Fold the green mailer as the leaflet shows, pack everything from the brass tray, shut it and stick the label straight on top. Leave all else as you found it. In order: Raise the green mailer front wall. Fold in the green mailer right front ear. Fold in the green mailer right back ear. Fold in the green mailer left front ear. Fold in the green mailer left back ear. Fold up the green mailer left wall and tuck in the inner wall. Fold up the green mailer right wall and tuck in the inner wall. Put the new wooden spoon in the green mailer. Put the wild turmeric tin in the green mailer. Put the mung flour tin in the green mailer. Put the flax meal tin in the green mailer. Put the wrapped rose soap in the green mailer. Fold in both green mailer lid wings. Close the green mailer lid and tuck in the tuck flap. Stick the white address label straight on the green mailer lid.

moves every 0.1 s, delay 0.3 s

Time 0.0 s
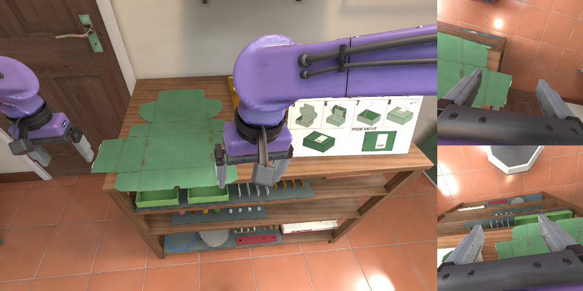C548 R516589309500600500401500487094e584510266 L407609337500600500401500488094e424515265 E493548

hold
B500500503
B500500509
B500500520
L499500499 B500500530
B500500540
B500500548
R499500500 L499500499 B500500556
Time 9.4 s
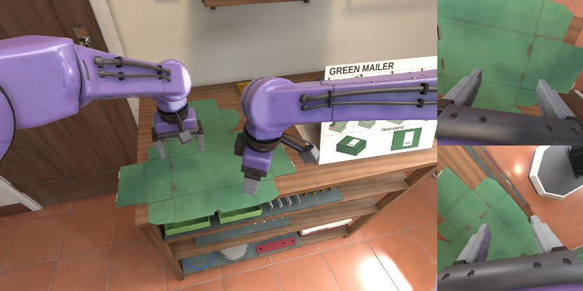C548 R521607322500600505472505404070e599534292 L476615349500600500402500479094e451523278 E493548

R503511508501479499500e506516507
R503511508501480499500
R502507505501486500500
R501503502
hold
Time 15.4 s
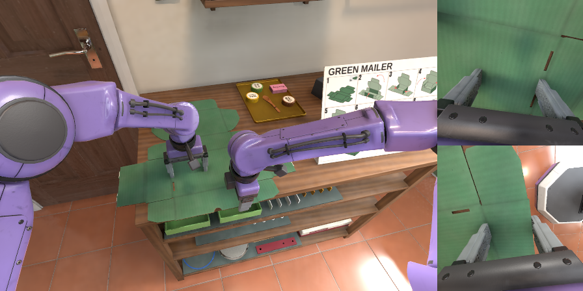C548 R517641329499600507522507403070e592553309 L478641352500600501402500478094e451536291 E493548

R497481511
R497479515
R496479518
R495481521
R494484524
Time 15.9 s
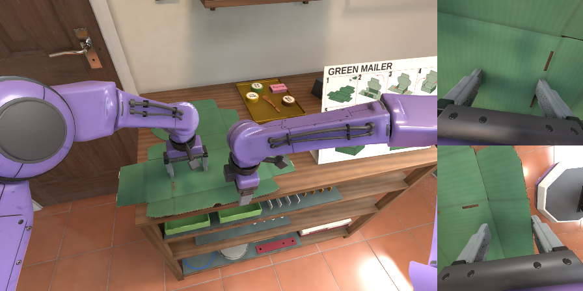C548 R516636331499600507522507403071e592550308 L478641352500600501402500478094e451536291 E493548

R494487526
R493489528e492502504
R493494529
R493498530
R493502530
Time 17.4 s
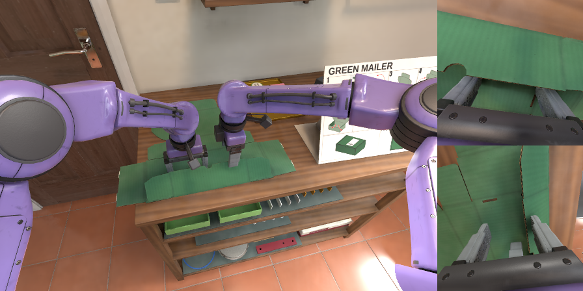C548 R510629358499600507522507403070e580553313 L478641352500600501402500478094e451536291 E493548

R506496475498500499500
R506503474495500499500e512497494
R506508474494500499500e510501496
R506512474494500499500e509502497
R506512476494500498500e507501498
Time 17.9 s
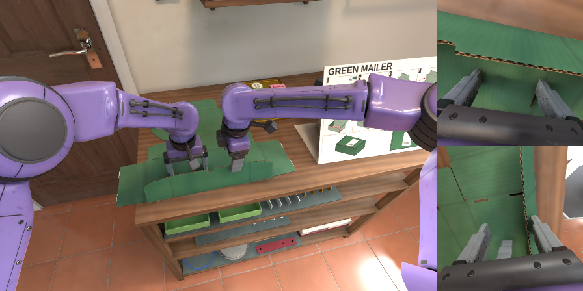C548 R512626351498600509522509403070e585550311 L478641352500600501402500478094e451536291 E493548

R504509485
hold
hold
hold
hold
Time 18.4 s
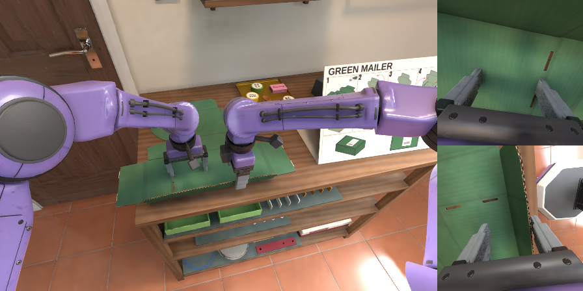C548 R515630339500600501522501402070e589550309 L478641352500600501402500478094e451536291 E493548

hold
hold
R499503503
hold
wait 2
R500500503500500500460 L500502499
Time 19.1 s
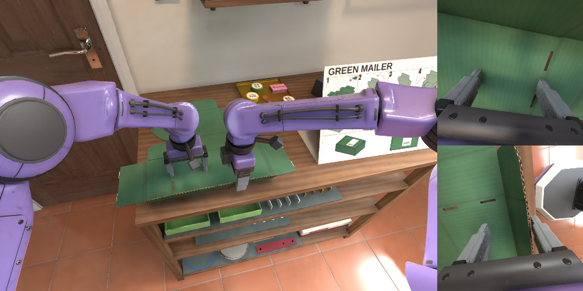C548 R515630338500600500522500402070e589550309 L478641352500600501402500478094e451536291 E493548

R500498503500500500460 L500490499
R500498503500500500460 L500488499
R500500501500500500470 L501490501500499500500
L500496500
hold
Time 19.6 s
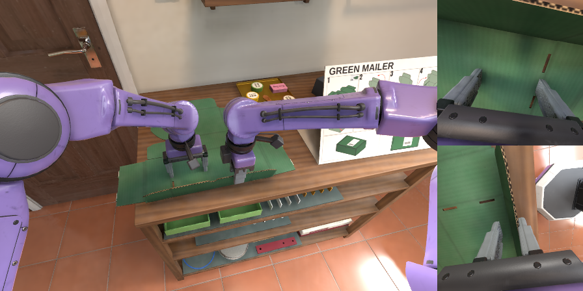C548 R515629338500600500522500402016e589550308 L478639350500600500402500479094e451535289 E493548

hold
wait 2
R492503491499502500500 L493501494500502500500
R484503483499503500500 L486501488500504500500
R475503475499505500500 L480500484500505500500
R472503473499505500500 L478500483500505500500
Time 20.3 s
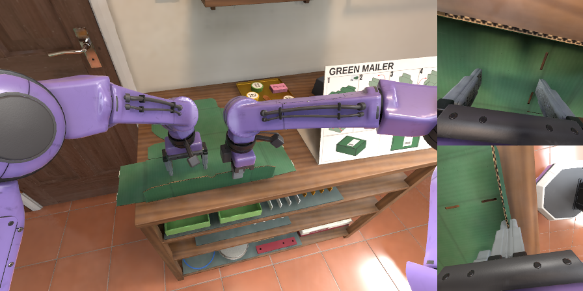C548 R515629338500600501522501402002e589550308 L478637350500600500403500478094e450533288 E493548

R474503474499505500500e480495504 L478500483500505500500
R479503478499504500500 L480502485500505500500
R487503486 L487507490
L494513495
L498518499
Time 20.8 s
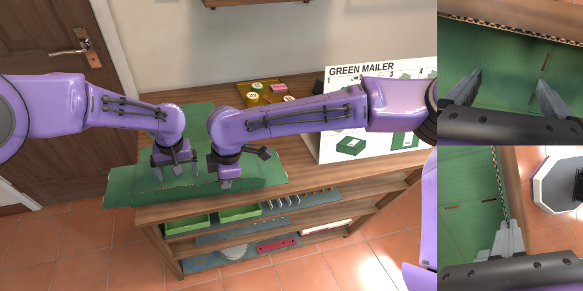C548 R505629329500600501515501401002e582546309 L470637344500600500401500485094e445528285 E493548

L500519500
L500515501
hold
hold
R499502503500500500500
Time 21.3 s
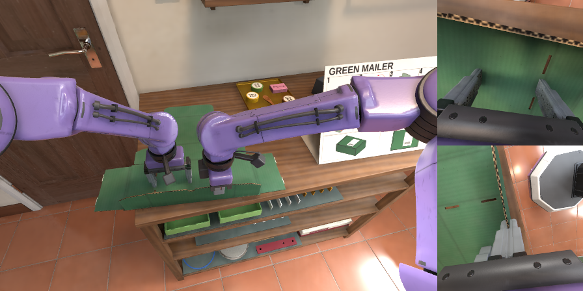C548 R502629326500600501512501401002e579545310 L466641342500600501401500487094e443528286 E493548

hold
hold
hold
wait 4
R499502503500500500540
R499502503500500500540
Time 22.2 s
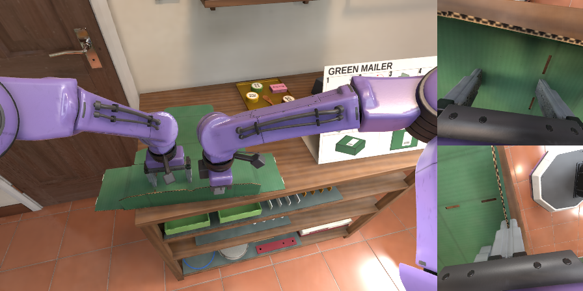C548 R502629327500600502512502401002e579545310 L466641342500600500401500487094e443529286 E493548

R500502503499500500540
R500501503499500500527
hold
hold
hold
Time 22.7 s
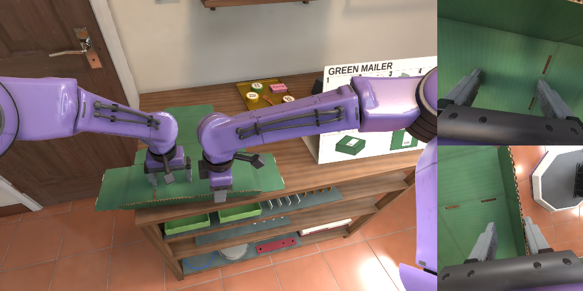C548 R502629327500600502512502401063e579545310 L466641342500600500401500487094e443529286 E493548

R499499502499500500500
R499496500498500500500
R500489500
R500481501498500500500
R506480502499505500500
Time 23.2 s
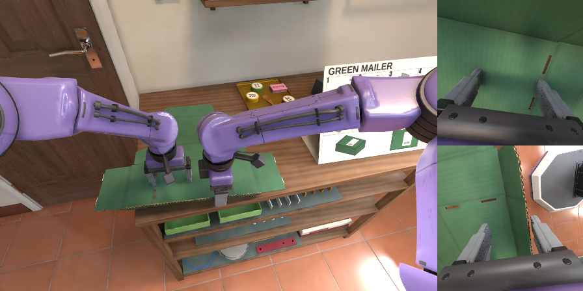C548 R502628327500600502512502401069e579545310 L466641342500600500401500487094e443529286 E493548

R515487503500513501500
R524495502501519501500e524493487
R527498502501521502500e527495486
R527498502501522502500e527496485
R527497502501522502500
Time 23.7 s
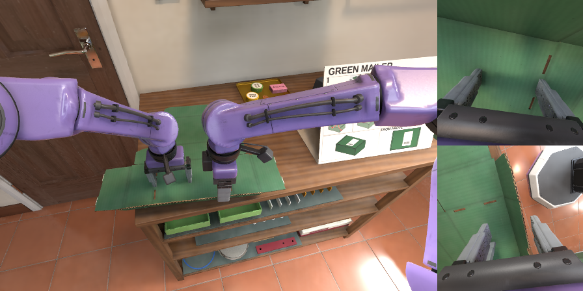C548 R505621326499600501503501400069e582541307 L466641342500600500401500487094e443529286 E493548

R527498501501522502500
R527498501501522502500
R527499501501522502500
R527499501501522501500e524500481
R525502500501522501500
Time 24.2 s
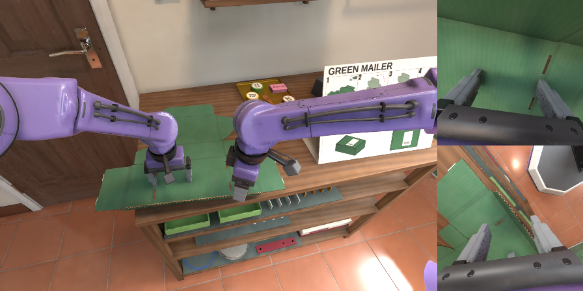C548 R518619325496600505468503405069e595539300 L466641342500600500401500487094e443529286 E493548

R524505499501522501500
R522509496501522502500
R521511494501522502500
R519515493501522502500e516506487
R516517493501522502500e513507490
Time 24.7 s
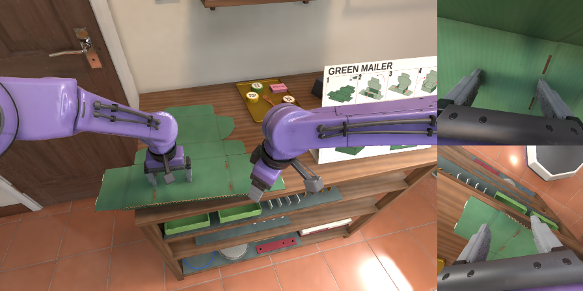C548 R530620324495599509437504423069e606538291 L466641342500600500401500487094e443529286 E493548

R513520494501522502500e509506494
R510521497501522502500e504503497
R505523500501522502500e497500503
R501524504501522502500e491498509
R497525507501522502500e485496515
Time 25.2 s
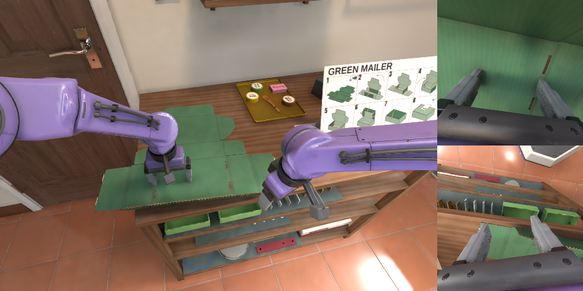C548 R538626320495599513415503447069e613541285 L466641342500600500401500487094e443529286 E493548

R494525509501522502500e481496518
R494520508501516502500
R496511505500509501500
R499504503
hold
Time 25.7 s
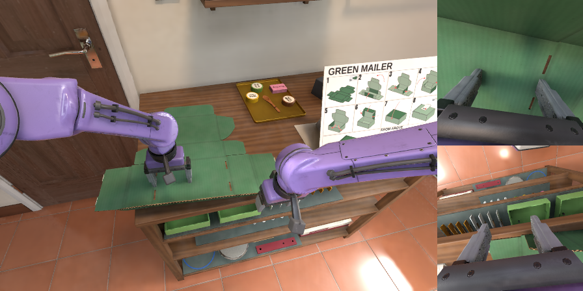C548 R538637321497598517401500483069e608540289 L466641342500600500401500487094e443529286 E493548

hold
R499501504
R498501509
R498501515
R498502525
R497502533
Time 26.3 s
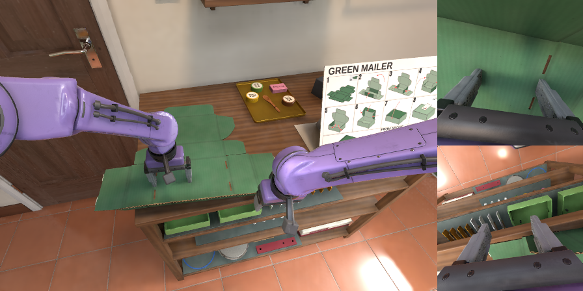C548 R538639321498598517401500488069e606540291 L466641342500600500401500487094e443529286 E493548

R492501538e487505515
R485501538e482503518
R477502533498500500500e475502521
R471502527496500499500e469503523
R467503520493500499500
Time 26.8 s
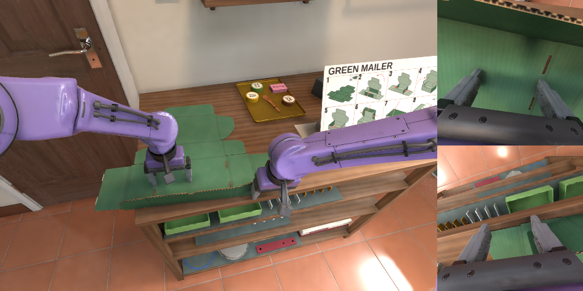C548 R536639332498598517401500488070e603540295 L466641342500600500401500487094e443529286 E493548

R465503515491500499500
R467504507490500499500
R469504499490500499500
R472503491493500500500e478504510
R475502486e483501505
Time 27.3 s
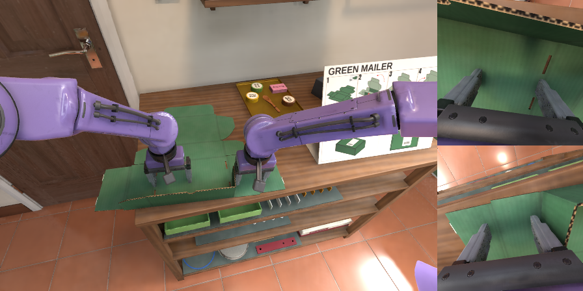C548 R524639342499600510401500487069e589542305 L466641342500600500401500487094e443529286 E493548

R481502484e489497501
R488502484e493495499
R493501487e497495498
R496501489e499496498
R498501494e500498499
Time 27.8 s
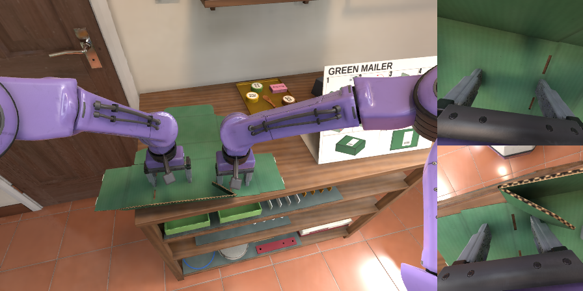C548 R512640338500600500401500488069e578543309 L466641342500600500401500487094e443529286 E493548

R499501499e501500500
R502500510e503503501
R506500520e505506502
R513500529e509508502
R518500532e512509501
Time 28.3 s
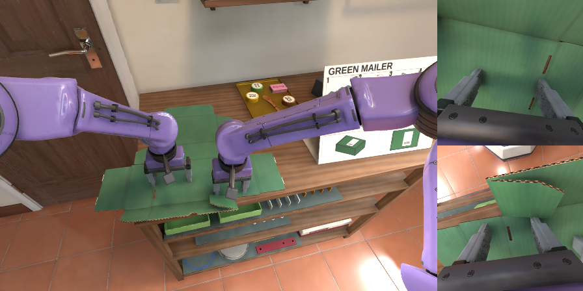C548 R510640333500600501401500488069e577542309 L466641342500600500401500487094e443529286 E493548

R522499533e514509500
R521498534e512508500
R516497543499500501500e506512504
R508497553499500503500e498518509
R500499559500500504500e488521513
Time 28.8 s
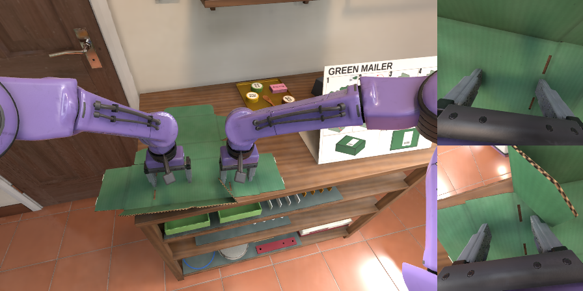C548 R515639342499600500401499487069e581545309 L466641342500600500401500487094e443529286 E493548

R494502557500500504500e480522514
R491504548500500503500e478521513
R491505537500500502500
R493507523
R496509511
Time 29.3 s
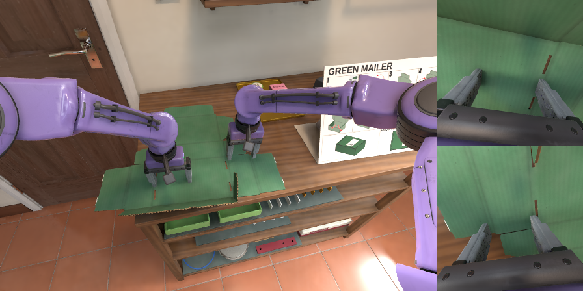C548 R520637366495600499401495487069e579553313 L466641342500600500401500487094e443529286 E493548

R497510504
R498510502
R496509502
R494506502
R493504502
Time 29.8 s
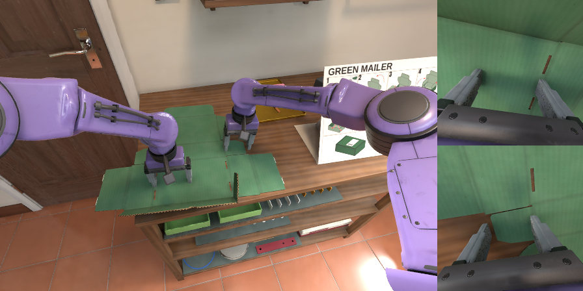C548 R517640375493600499401493487069e573559316 L466641342500600500401500487094e443529286 E493548

R492504502
hold
hold
hold
R496501502
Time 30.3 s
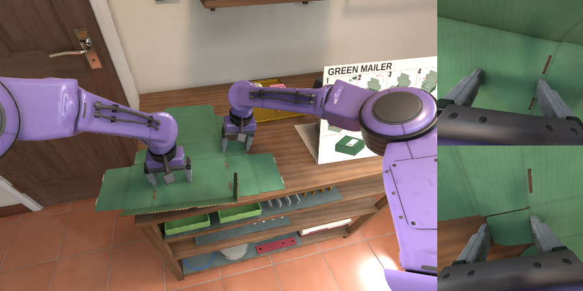C548 R516641375494600500401494487070e572559317 L466641342500600501401500487094e443529286 E493548

R495497502
R495491502
R493486501
R491483501
R488483501
R485482500e496495499
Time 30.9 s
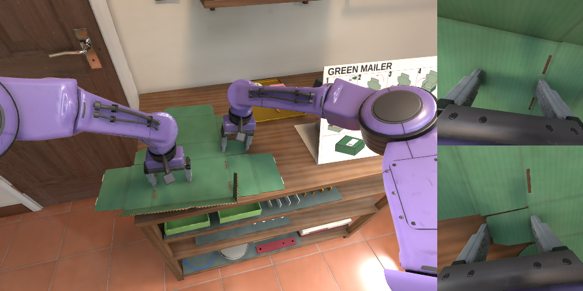C548 R515640375494600500401494488071e571558317 L466641342500600500401500487094e443529286 E493548

R482482500
R478484499
R476487499
R477488500
R476491500
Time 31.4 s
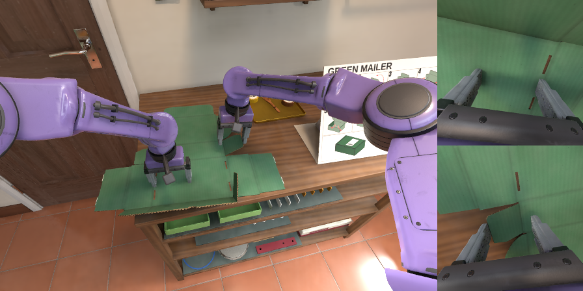C548 R512630374495600500401495488071e570554316 L466641342500600500401500487094e443529286 E493548

R474495500
R473499499
R474503499
R475506500
R477510500e483510502
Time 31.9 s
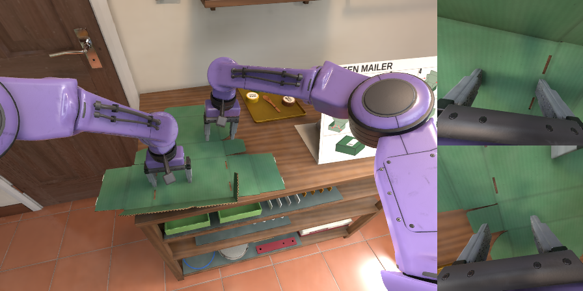C548 R501625373493600500401493487069e562552316 L466641342500600500401500487094e443529286 E493548

R479514500
R483518500
R485520501
R488521502
R490522502
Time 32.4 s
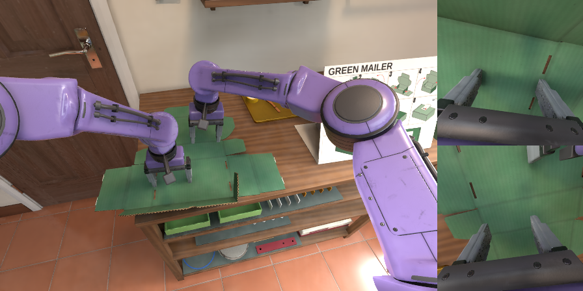C548 R491626372494600499401494487069e553556316 L466641342500600500401500487094e443529286 E493548

R492522502
R494521502
R496515502
R498506503
R503492503
